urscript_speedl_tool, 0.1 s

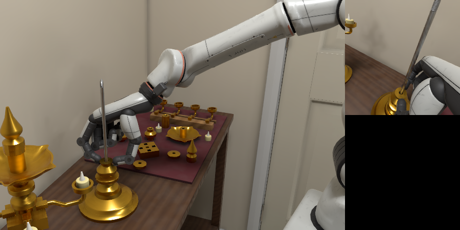R -152 493 779, -13 93 -35, -98 -8 16, 14, tips 22 41 154, 25 89 157, 9 63 89, -14 61 80, -32 59 72. Base. Camera 1345, 1 42 91, 100 -2 0

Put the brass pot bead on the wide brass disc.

speedl(in_tool([-0.042, -0.001, -0.093, 0.00, 0.00, 0.00]), a=5)
rq_move(215)
set_thumb([0.002, -0.068, 0.000])
set_index([-0.010, 0.087, -0.002])
set_middle([0.000, -0.010, 0.061])
set_ring([0.002, -0.033, 0.043])
set_little([0.005, -0.020, 0.040])
set_base([0.000, 0.000, 0.00])
